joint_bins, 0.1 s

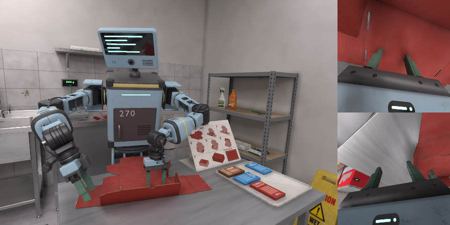R joints 97 31 -88 54 107 -67 -70, 650 -221 112, 14 42 -90, -99 7 -12, 68. L joints 94 17 -102 86 77 -74 -104, 478 49 15, 4 0 -100, 6 -100 0, 60. Torso joints 481. Base. Camera 1286 -147 480, -94 29 -16, 29 96 3

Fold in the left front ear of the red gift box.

128 128 128 129 128 128 128 164 128 128 128 128 128 128 128 138 128 128 128 128
